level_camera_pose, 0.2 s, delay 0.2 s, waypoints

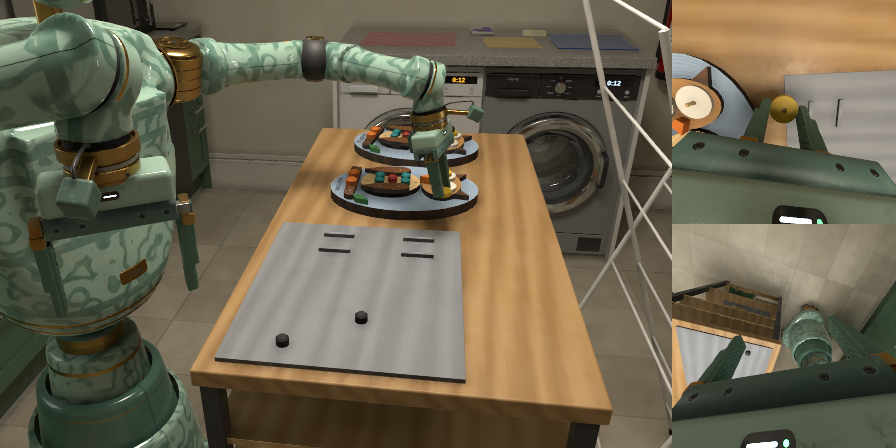R -207 327 513, 0 100 0, -94 0 -35, 110. L 195 495 1123, 20 97 -10, -41 -1 -91, 35. Base. Camera 594, -1 45 89, 100 2 0
R448582378500600500406500465110 L549624531520597490459499409035 B500500500

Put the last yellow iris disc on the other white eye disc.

R448582378500600500407500464110 L555624560518598490459498409025
